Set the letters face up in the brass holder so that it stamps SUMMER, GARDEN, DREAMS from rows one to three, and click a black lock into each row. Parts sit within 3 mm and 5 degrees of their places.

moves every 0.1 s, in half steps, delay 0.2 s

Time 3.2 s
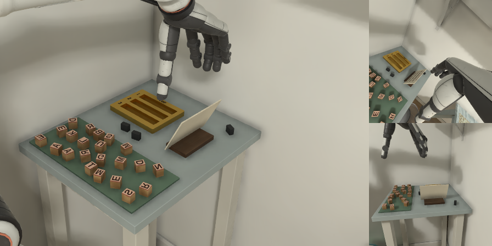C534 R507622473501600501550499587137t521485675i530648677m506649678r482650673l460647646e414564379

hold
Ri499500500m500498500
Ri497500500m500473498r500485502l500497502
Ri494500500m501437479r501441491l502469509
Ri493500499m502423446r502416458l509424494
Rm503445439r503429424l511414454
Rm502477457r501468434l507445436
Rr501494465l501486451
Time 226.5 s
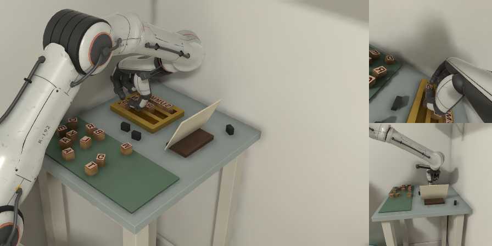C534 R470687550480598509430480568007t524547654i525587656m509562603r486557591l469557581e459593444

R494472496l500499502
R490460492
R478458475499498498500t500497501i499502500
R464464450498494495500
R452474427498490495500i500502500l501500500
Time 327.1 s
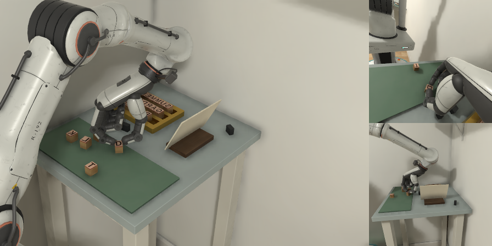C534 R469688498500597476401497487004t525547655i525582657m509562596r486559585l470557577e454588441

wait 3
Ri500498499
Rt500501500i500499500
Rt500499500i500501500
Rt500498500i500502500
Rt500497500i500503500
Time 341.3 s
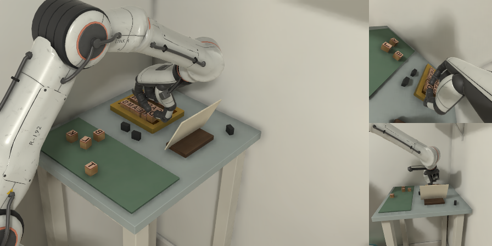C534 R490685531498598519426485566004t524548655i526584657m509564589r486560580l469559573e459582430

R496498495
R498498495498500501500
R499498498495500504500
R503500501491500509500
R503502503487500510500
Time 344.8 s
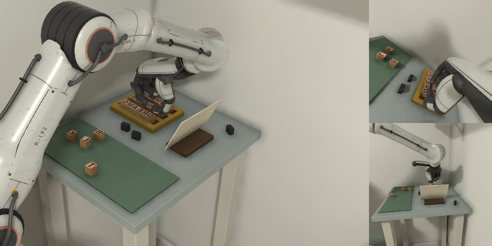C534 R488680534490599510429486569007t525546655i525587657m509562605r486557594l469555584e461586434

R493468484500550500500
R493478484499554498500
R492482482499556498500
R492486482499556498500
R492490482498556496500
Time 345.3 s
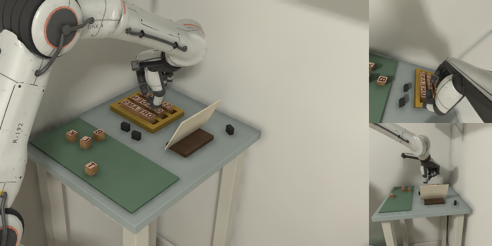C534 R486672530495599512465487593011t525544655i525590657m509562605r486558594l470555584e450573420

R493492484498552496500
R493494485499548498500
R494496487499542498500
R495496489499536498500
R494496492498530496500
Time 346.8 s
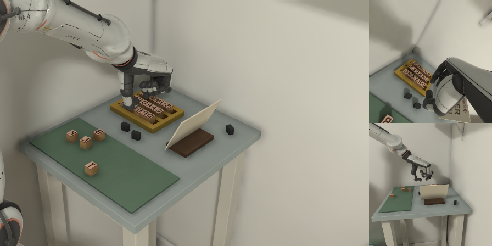C534 R483670522505599509559490580011t525544655i525590657m509562605r486558594l470555584e430564401

R496502486498550501500
R495506485498554501500
R493510485497556499500
R493510485497556499500
R495514485496556502500
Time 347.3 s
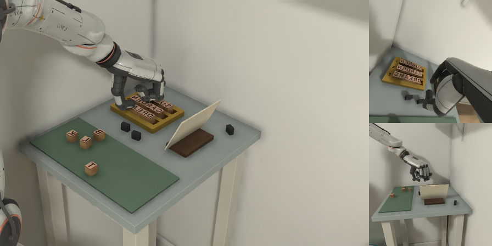C534 R481671519507600506588491546012t525544655i525590657m509562605r486558594l470555584e428565404

R495516485497556503500
R493520485497556503500
R493522484496556502500
R493526485496550502500
R494530487497542503500
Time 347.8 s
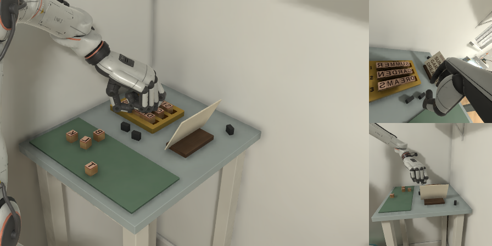C534 R480675515508600501600493495012t525544655i525590657m509562605r486558594l470555584e428568417

R497532488499532503500
R498530490499522503500
R499522494498512501500
R501514497
hold
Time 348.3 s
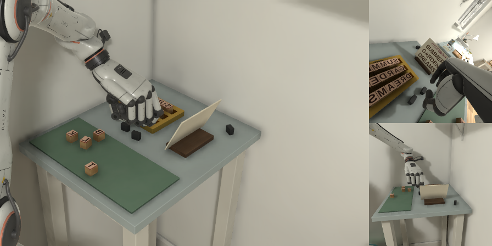C534 R479683513506600498593494464012t525544655i525590657m509562605r486557594l470555584e429574429

R498500496501500502500
hold
R501500497
hold
R501498497
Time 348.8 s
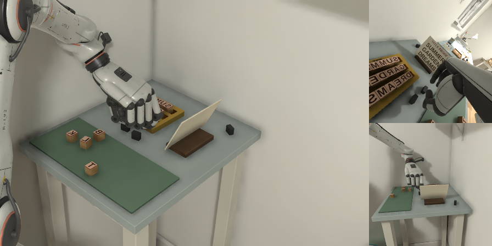C534 R479684513506600498593494463012t525544655i525590657m509562605r486557594l470555584e430575431

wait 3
R499502498
R499508498500502500500
R499514498
R501516497
R500516496
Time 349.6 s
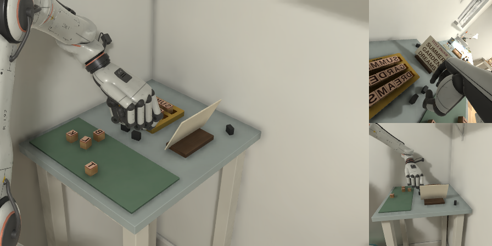C534 R479685513506600498593494463012t525544655i525590657m509562605r486557594l470555584e430575431

R501514497
R499510498
R501506497
hold
hold
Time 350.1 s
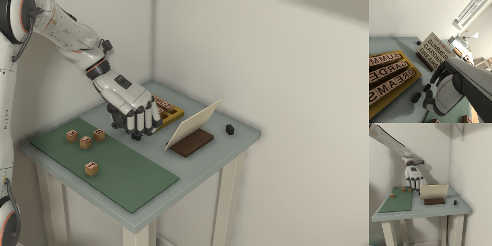C534 R479690513506600498592494462012t525544655i525590657m509562605r486557594l470555584e430576433

R499498498t500504500i501497500
Rt500507500i501495500
Rt500506500i501495500
Ri500495500
Rt500499499i500498499
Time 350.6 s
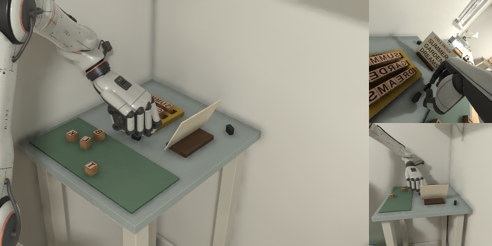C534 R479690512506600498592494462006t525548655i525587657m509562605r486557594l470555584e430576434

Rt500501498i500496498m500500497r500500497l500501498
Rt501503497i501496497m500499495r500500496l501501496
Rt501505498i501495498r500500496
Rm500500495r500500496l501501496
Rm500500495r500500496l501501497
Rt500505498r500501496l501501497
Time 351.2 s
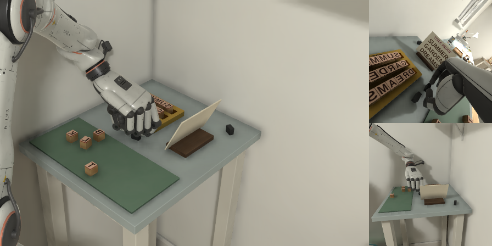C534 R479690512506600498592494462006t525547654i525585657m509561601r486558590l470556581e430576434

R501496497m500500496r500501496l500501497
R501490497m500500496r500501496l500501497
R501480497
R501466497m500501496r500501496l500501497
R502454499500498500500
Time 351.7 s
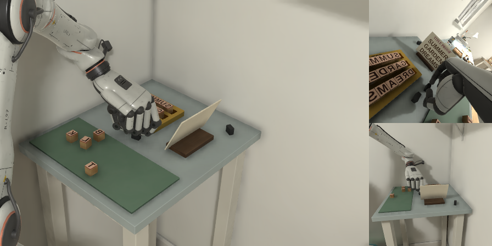C534 R479690512506600498592494462006t525547655i525585657m509562594r486558584l470558576e430576433

R509450509499486498500
R520456520499472498500m500502498r499502498
R528466529500460496500
R533478535500450496500
R535488539500446496500
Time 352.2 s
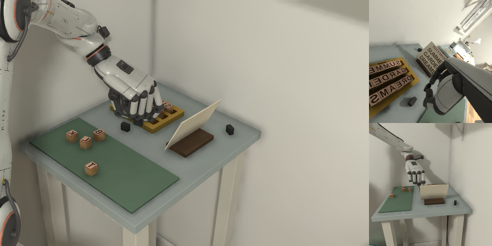C534 R481679515507600498596493473006t525547655i525585657m509563590r486560580l469559573e430573428

R535492539503448497500
R534494537505448496500
R536496536505446496500
R537500538505446496500
R537500538505446496500
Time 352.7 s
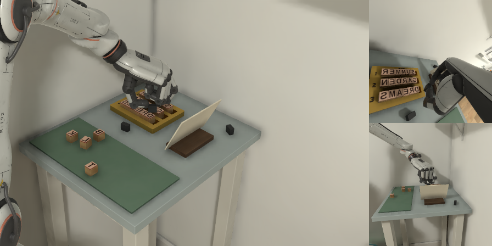C534 R491675526510599502597489520007t525547655i525585657m509564589r485561580l469559573e432571422

R534504537505448498500
R534508537505448498500
R532512532505456498500
R526512523506464499500
R518512516506474499500
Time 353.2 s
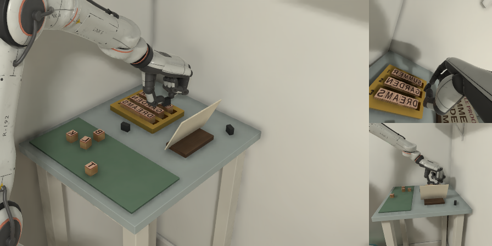C534 R500677537511599508575486565007t525547655i525585657m509564589r485561580l469559573e438571421

R513508509506484499500
R507508506
R505508502502498499500
R502504499502498499500
hold
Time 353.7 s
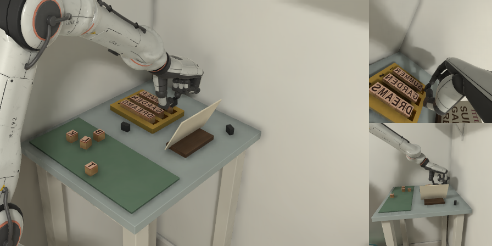C534 R505680542510599513559483579007t525547655i525585657m509564589r485561580l469559573e442573424

R499498498
hold
hold
hold
hold
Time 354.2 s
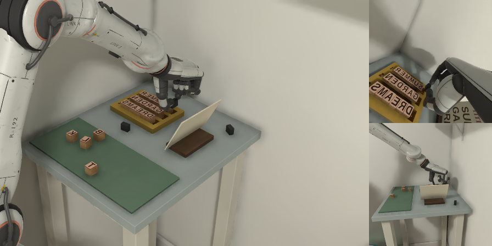C534 R505681542510598514558483579007t525547655i525585657m509564589r485561580l469559573e443573424

R499502498503500501500
R499508498
R499512498503502501500
R499512498
R499510498
R499508498
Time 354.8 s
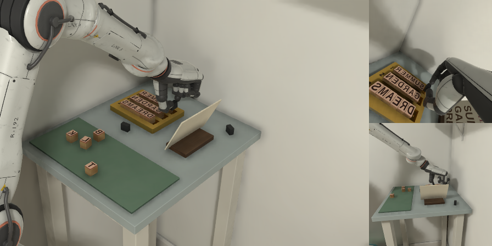C534 R505683543509598516559482578007t525547655i525585657m509564589r485561580l469559573e443573424

R499504498
R497502499
R499502498
R499504498
R499504498
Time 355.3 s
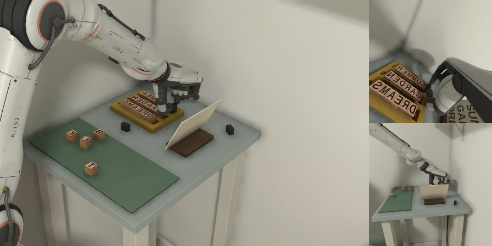C534 R505685543509598516559482578007t525547655i525585657m509564589r485561580l469559573e443574425

R498504496
R498502496
R498500496
R501500497498500501500
R504500498497500503500
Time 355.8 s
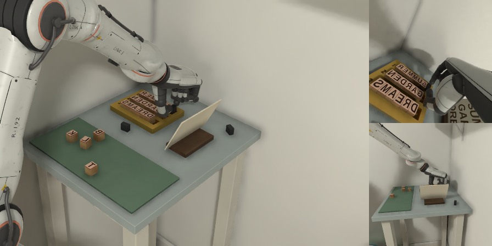C534 R505686542509598516559482578007t525547655i525585657m509564589r485561580l469559573e444574426

R505502498495500504500
R504502498495500504500
R502502499495500504500
R500502500495500504500
R500502500
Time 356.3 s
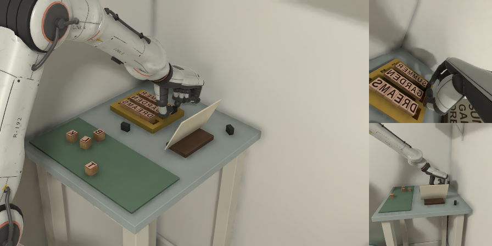C534 R505687542506599512560486579007t525547655i525585657m509564589r485561580l469559573e444575427

hold
hold
Rt500504499i500496499
Rt500501500i500499500
Rt500499500i500501500
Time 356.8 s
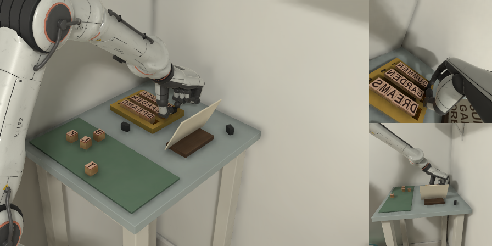C534 R505688542505599511560489579007t525547655i525585657m509564589r485561580l469559573e445576428

Rt500498500i500502500
Rt500497500i500503500
Rt500499500m500498506r500500504l501498503
Ri500501499m500497510r500498505l501497505
Rm500498512r500497510l501497508
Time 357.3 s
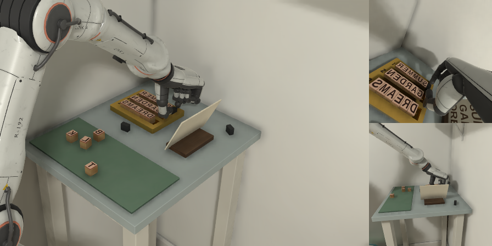C534 R505688542505599511560489579010t524545655i525588657m509564589r485561580l469559573e445576428

Rm499500509l500499505
Rm499500506r500500505
Rm500500503r500500503l501500502
Rm500500502r500500503l501500502
Rl501500502
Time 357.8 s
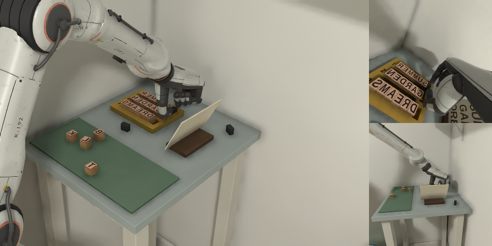C534 R505688542505599511560489579009t524545655i525589656m509561604r486558591l469556581e445576428

R501496497m500501501r500499502l500500502
R501488497
R500480500m500500501l501500502
R500470500500498500500l501500501
R499464498500494500500t500499500i500501500
R493468494500490500500
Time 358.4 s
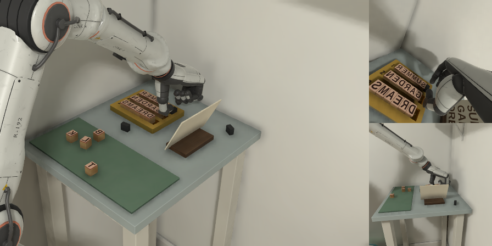C534 R505685543505599511560489579009t524545655i525589656m509562605r486557594l470556584e445575427

R488480492500484500500
R487488491500480500500
R487490491498478501500
R484490490498476501500
R482492489501474502500
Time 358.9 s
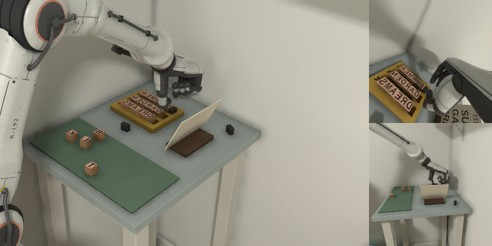C534 R503679541504599511549488587010t524544655i525590657m509562605r486557594l470556585e444573423

R478494486501470502500
R478494486498464501500
R475494483498460501500
R469494481498454501500
R465496481500450500500
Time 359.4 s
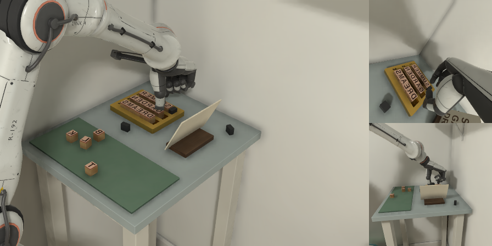C534 R497678538502599510522490597010t524544655i525590657m509562605r486557594l470556585e445572420

R464496479501446502500
R463500477499444503500
R463502477496444502500
R462506478496446502500
R461506476496446502500
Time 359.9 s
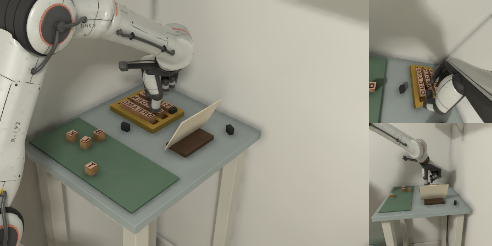C534 R488677533499600510473490596010t524544655i525590657m509562605r486557594l470556585e447573420

R461510476496444502500
R463510477498446501500
R467514480496452502500
R469516481496458502500
R477518484496466500500
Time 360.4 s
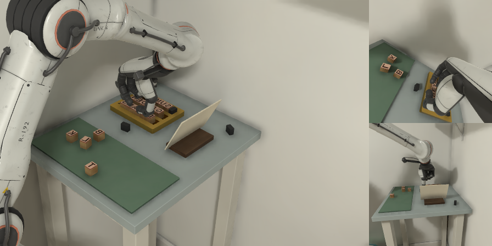C534 R477679528496600508430492571010t524544655i525590657m509561605r486557594l470556585e451577426

R485516487497476499500
R490514492498486501500
R496512495
R499506498498498501500
hold
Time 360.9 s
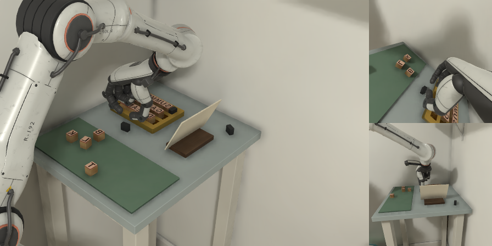C534 R472684525495600505415493553010t524544655i525590657m509562605r486557594l470556585e453580431

hold
R498500496
hold
hold
hold
R501502497
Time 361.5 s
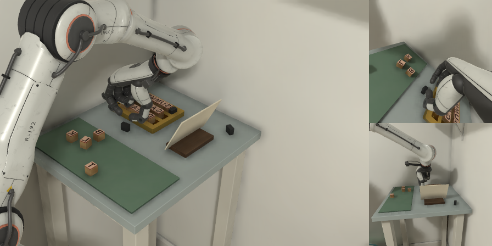C534 R472684525495600505415493552010t524544655i525590657m509562605r486557594l470556585e454581431

R501506497
R501514497
R499518498
R499518498
R499514498
R499510498
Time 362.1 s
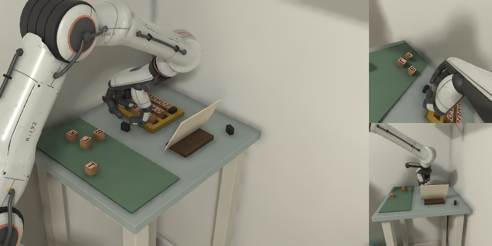C534 R472687525495600504415493552010t524544655i525590657m509561605r486557594l470556585e454581432

R499506498500500500500
hold
hold
R502498499t500503500i500497500
Rt500505500i500495500
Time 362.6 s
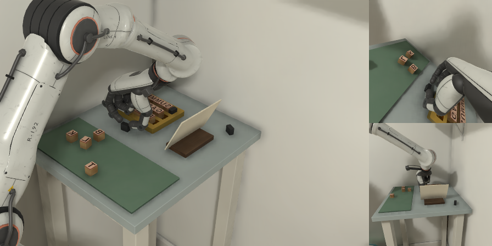C534 R472690525495600504415493552010t524544655i525590657m509561605r486557594l470556585e455582433

Rt500505500i500495500
Ri500495500
Rt500499499i500498499
Rt501502498i501496498m500500497r500501497l500500497
Rm500499495r500500496l501500496
Rt501505498i501496498r500500496
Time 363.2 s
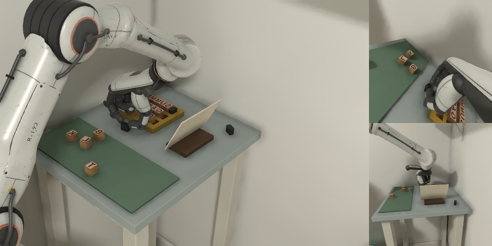C534 R472690525495600504415493552006t524547655i525586657m509561605r486557594l470556585e455582433

Rt500505498m500500495r500500496l501501496
Rm500500495r500500496
Ri500495498r500501496l501501497
R499498498m500500496r500501496l500501497
R499490498i500496498m500500496r500501496l500501497
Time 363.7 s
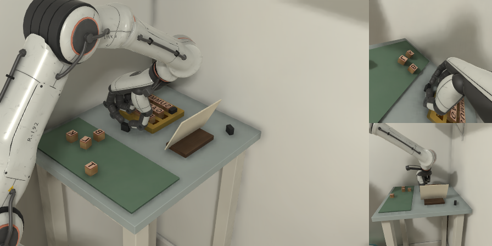C534 R472690525495600504415493552006t524547655i526586657m509561598r486557588l470557579e455582433

R499478498t500503499i500497499m500501497l500501497
R499462498m500502499r499502499l500500499
R501450497m500501502r499502501l500500501
R507438501501512502500m500501503r500501502l501499502
R514434502499526503500
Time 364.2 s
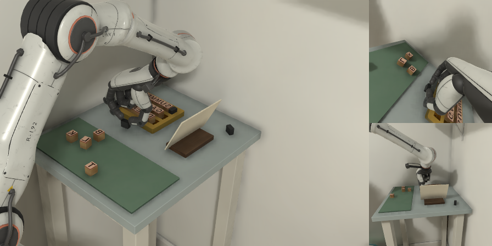C534 R472686525495600505415493552006t524547655i525586657m509562593r486558583l469558575e454581432

R521444504501540502500
R527460507503552501500
R530472508503556503500
R530480508503556503500t501504498i501496498m500500499r499500499l500501499
R530488508504556500500m500500497r499501498l500501498
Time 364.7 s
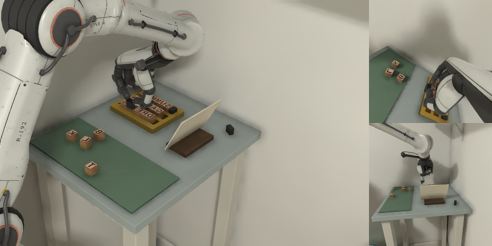C534 R477671527495600506433492574006t524547655i525586657m509563595r486559585l470557577e450575423

R528490509504558498500t501505498i501495498m500501496r499501497
R527494507504558498500m500501496r500501497l500501498
R528498509505556498500m500501497r500501497l500501498
R528502509505556496500l500501498
R527504507503554497500
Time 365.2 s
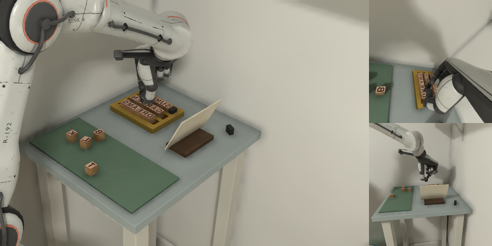C534 R485668530497599511481489598007t525547655i525585657m509564591r485560582l469558574e443569414

R522506505503546497500
R518506505503540497500
R516506506502534495500
R513508505502528495500
R511508504503522497500
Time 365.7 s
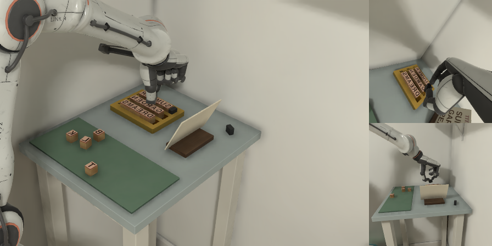C534 R492669532502599513528486595007t525547655i525585657m509564590r486560580l469559573e438567411

R508508503501520497500
R510510502499520498500
R510510502501518497500
R510512502501518497500
R507512501502518499500
